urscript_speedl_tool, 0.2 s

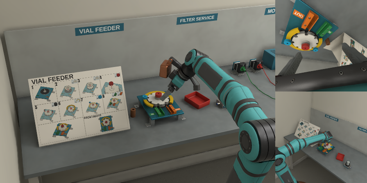R 154 845 1357, -51 84 20, -37 0 -93, 110. Camera 1012, 1 53 85, 100 -2 0

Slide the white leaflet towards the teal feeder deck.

halt
